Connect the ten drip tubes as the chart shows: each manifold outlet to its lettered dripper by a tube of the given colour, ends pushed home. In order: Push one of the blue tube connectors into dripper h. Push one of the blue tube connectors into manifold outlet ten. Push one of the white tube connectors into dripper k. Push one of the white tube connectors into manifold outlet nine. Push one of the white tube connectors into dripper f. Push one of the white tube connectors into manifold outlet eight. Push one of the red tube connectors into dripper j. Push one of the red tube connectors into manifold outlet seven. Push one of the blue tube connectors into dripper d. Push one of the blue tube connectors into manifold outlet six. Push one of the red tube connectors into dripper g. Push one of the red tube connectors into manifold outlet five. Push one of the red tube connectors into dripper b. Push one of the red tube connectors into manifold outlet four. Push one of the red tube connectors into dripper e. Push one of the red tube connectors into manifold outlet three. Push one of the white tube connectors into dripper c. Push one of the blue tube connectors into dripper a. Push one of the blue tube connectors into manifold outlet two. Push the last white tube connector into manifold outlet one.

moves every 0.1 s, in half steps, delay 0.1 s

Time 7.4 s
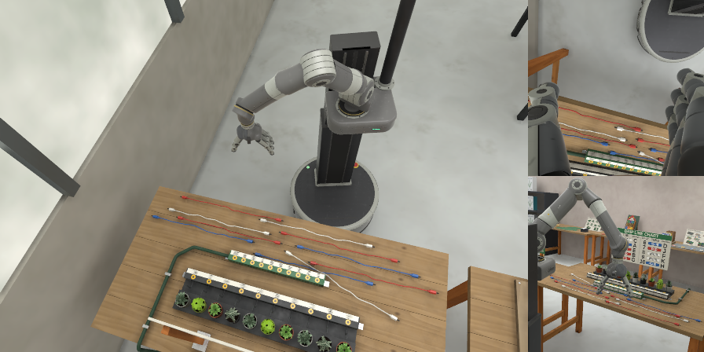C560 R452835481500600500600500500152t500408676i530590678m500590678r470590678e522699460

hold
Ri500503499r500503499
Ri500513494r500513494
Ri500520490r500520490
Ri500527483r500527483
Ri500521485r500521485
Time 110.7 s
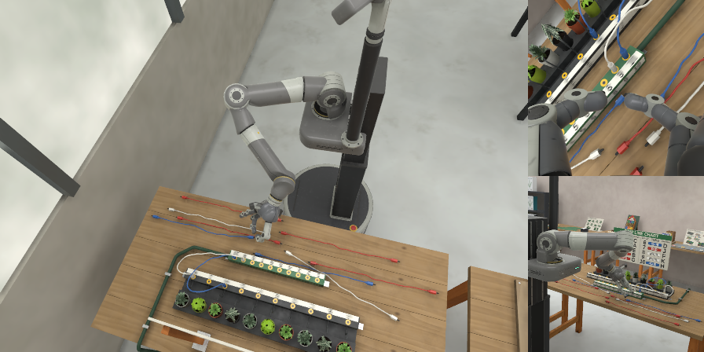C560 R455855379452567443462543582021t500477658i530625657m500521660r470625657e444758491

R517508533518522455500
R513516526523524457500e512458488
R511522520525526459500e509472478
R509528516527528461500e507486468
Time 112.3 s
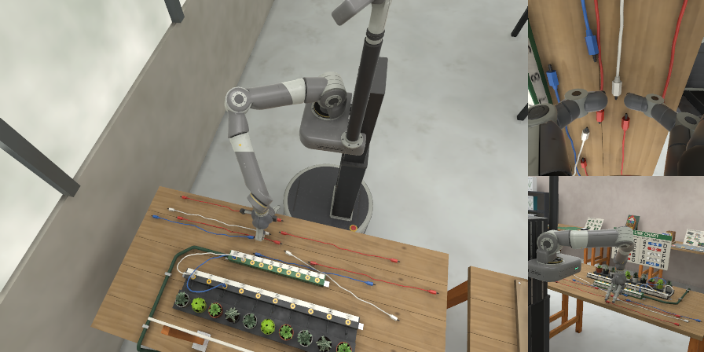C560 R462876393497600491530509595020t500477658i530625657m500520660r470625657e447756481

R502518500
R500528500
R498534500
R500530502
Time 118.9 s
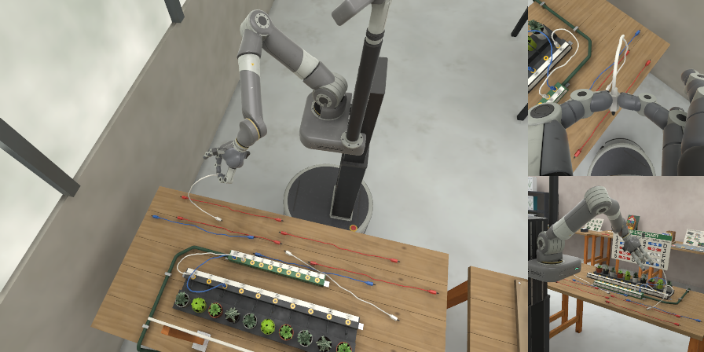C560 R423801423438576478467500594005t500483659i530595677m500512660r470595676e468711529

R528592433493494520500e439562402
R531584425493494520500e442572394
R535576417493492518500e452576388
R537570409495490518500e464580385
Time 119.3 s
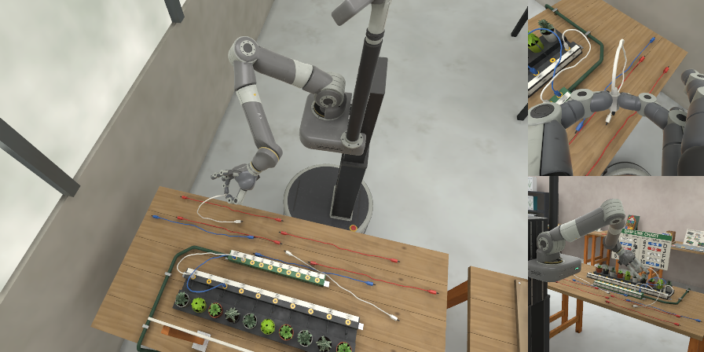C560 R429823406427563471463499593005t500483659i530595677m500512660r470595676e453728501

R535564407493488520500e476586387
R537564407491488522500e484592390
R537566407487488526500e492602392
R537568407483486529500e504614394
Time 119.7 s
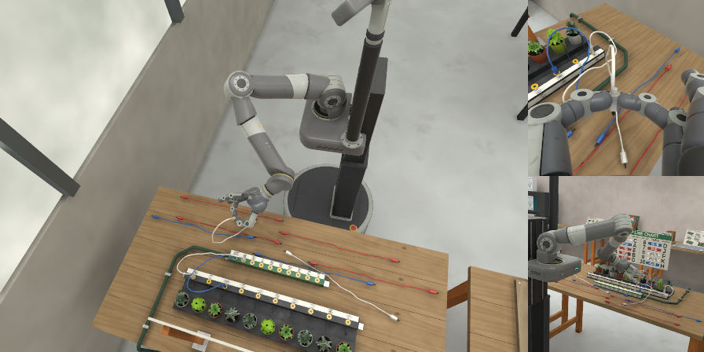C560 R437837385422549462455498589005t500483659i530595677m500512660r470595676e449748477

R535568407479486533500e515622401
R535566409477486535500
R533568419477486533500
R528564433481486527500
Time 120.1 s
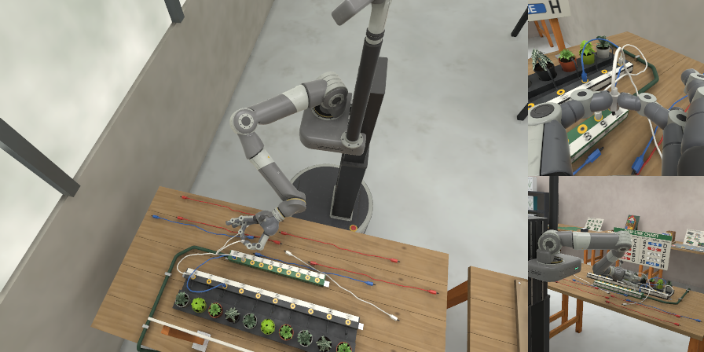C560 R444851365417522448447499585005t500483659i530595677m500512660r470595676e455774456

R520560451487490520500
R513552470490494512500
R508544486494496506500
R502536496
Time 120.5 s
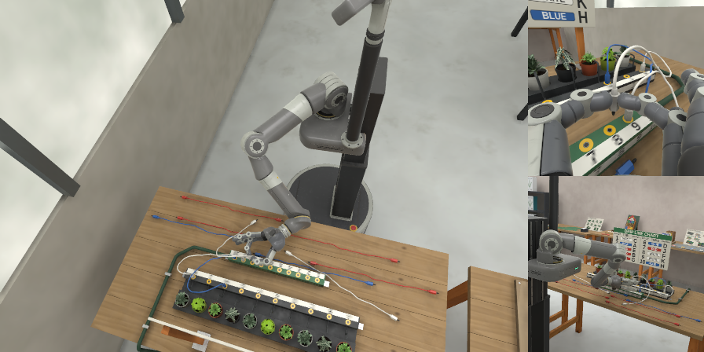C560 R448863355419506442442500582005t500483659i530595677m500512660r470595676e462789449

R500526500
R500516502
R500508502
hold
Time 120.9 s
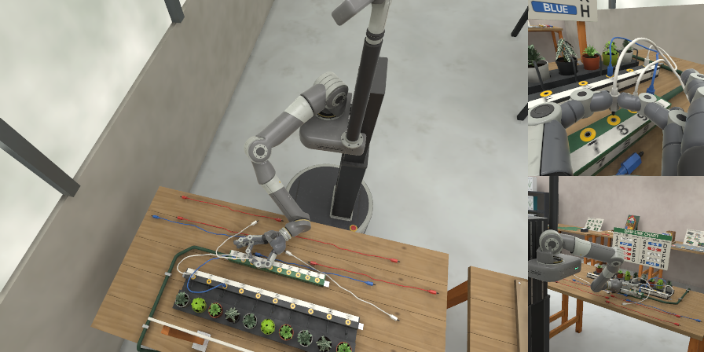C560 R448869355419506442442500581005t500483659i530595677m500512660r470595676e463792448

hold
hold
hold
R500504500
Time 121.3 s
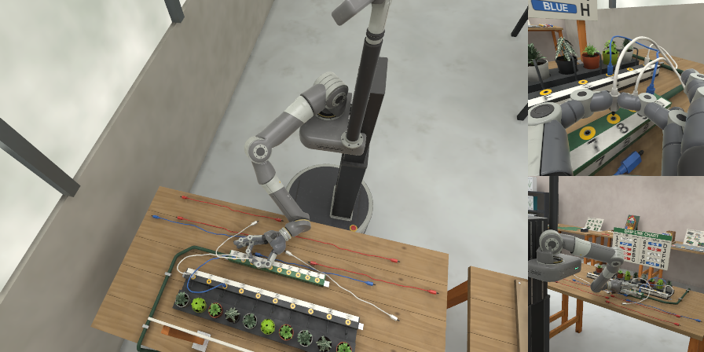C560 R448869355419506442442500581005t500483659i530595677m500512660r470595676e463792448

R498506502
R500508502
R500508500t500518487m500475484r500499501
R500508500
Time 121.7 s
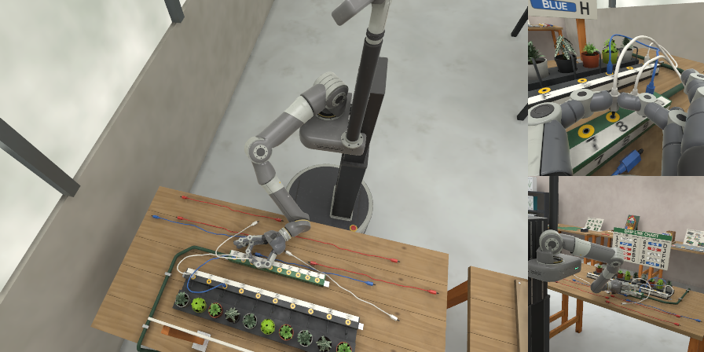C560 R448870355419506442442500581005t500483659i530595677m500512660r470595676e464793448

R500510500
R500512500
R500514500
hold
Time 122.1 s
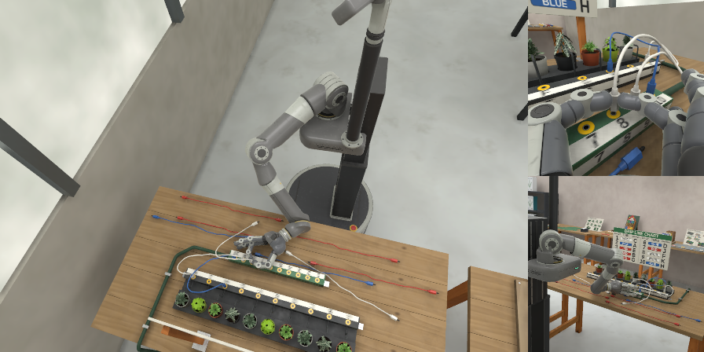C560 R448872355419505442442500581005t500483658i530595677m500512660r470594676e464795448

hold
hold
hold
R500506502t500509494m500486493
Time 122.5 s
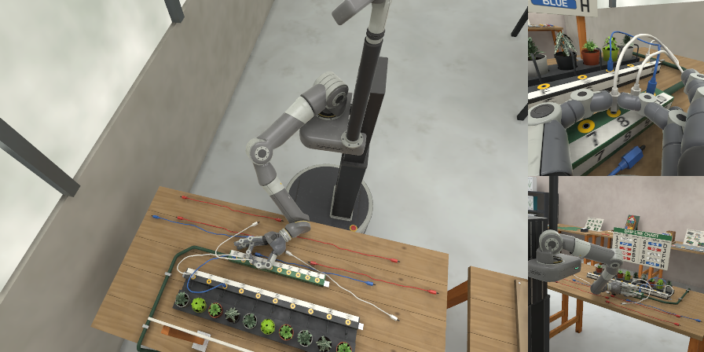C560 R448872355419505442442500581005t500483658i530595677m500512660r470594676e464795448

R500502502t500501500m500499500
Rt500498500m500501500
R498502500t500497500m500503500
Rt500496500m500504500
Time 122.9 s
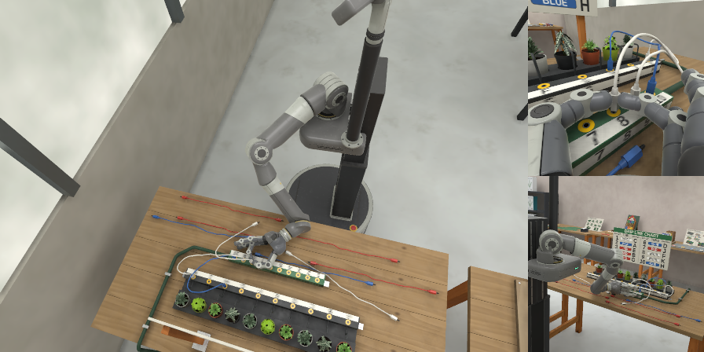C560 R448872355419506442442500581006t500483659i530595677m500512661r470594676e464795448

R498500500502502498500t500492500i500509496m500509500r500509496
R500498500506508490500t500492500i500517491r500519490e500488494
R500498498511518482500t500497499i500517490r500522486
R500498496517524473500i500513491r500518487
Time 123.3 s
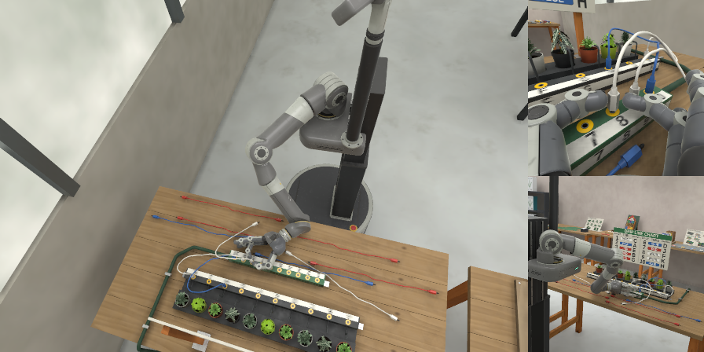C560 R448872355418510444444500583021t500476659i530603673m500520661r470603672e464793448

R498498496519528465500i500511492m500500499r500512491
R496498498517532461500t500501500i500511491r500508494
R496498498517534459500i500508493
R498500498515532457500
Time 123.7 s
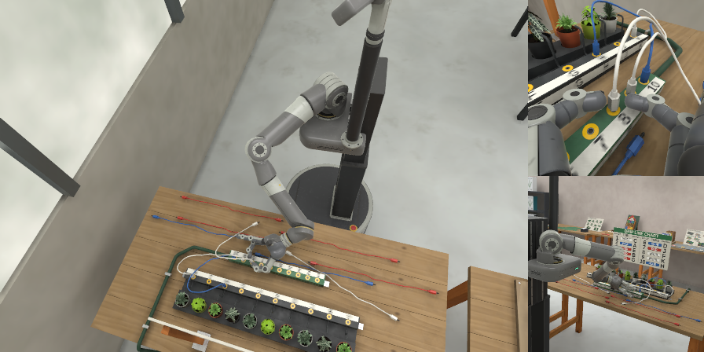C560 R447873355414540468466500594022t500476658i530621660m500521660r470624658e464789446

R498500498511530460500t500504500i500503497m500496500r500501499
R498500500507526466500t500505500m500495500
R498500500503522472500
R498500500501512484500t500501500m500495500
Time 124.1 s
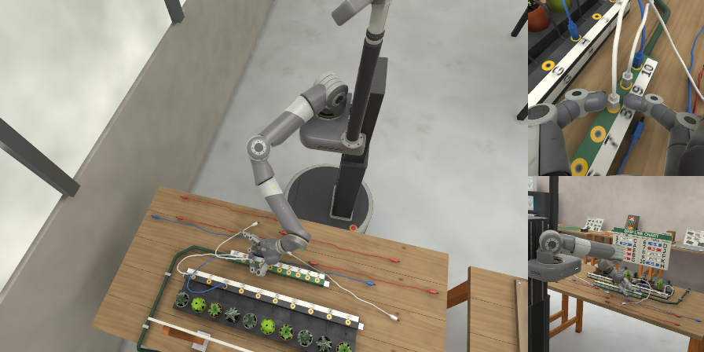C560 R447874355423563488485500599017t500478658i530624657m500518660r470623658e464788445

Rt500498500m500495500
Rm500495500
R500500500500500500500t500503499i500499501m500496498r500501499
Rt500510495i500495504m500488492r500498502
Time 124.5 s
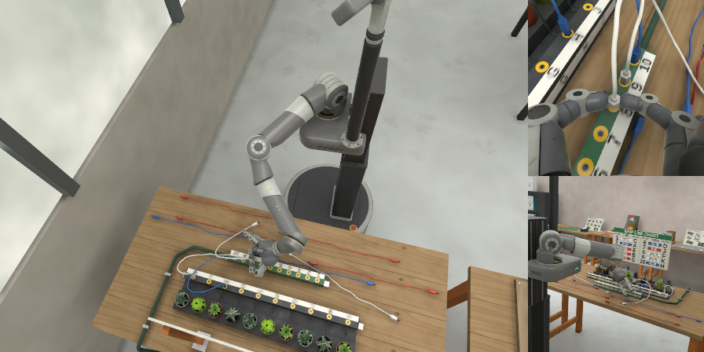C560 R447874355427568493490500599012t500478658i530625656m500513660r470623658e464787445

Rt500516491i500493506m500480486r500494505
Rt500516491i500492506m500478485r500491507
Rt500516492i500492506m500476485r500491507
Ri500492506r500494504
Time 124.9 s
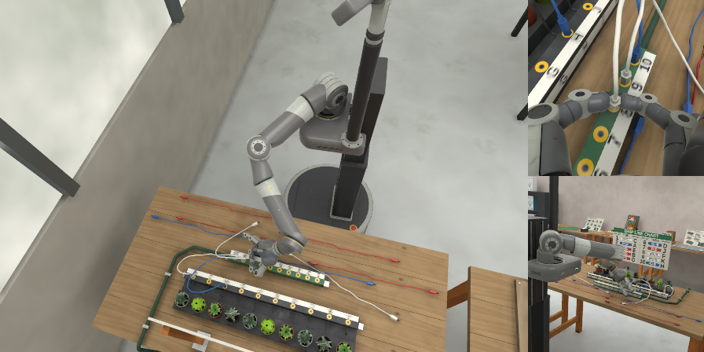C560 R447874355427568493490500600007t500482656i530617663m500513659r470613666e464788445

Ri500492505r500498502
Ri500492505
R500494500i500492505m500475484r500501499
R500488498i500492504r500499501
